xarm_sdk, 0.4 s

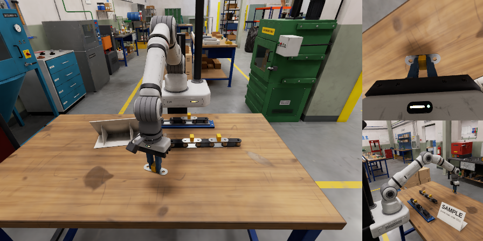R 728 -61 94, 1 0 -100, -39 -92 0, 17. Base. Camera 1187 34 551, -86 0 -51, 0 100 -1
arm.set_servo_cartesian([728.1, -61.4, 93.5, -179.8, -0.4, -23.2])
arm.set_gripper_position(133)
base.move(0.0, 0.0, 0.0)

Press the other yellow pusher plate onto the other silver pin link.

arm.set_servo_cartesian([618.4, -57.4, 101.1, -180.0, 0.2, -15.8])
arm.set_gripper_position(0)
base.move(-0.1, 0.0, 0.0)
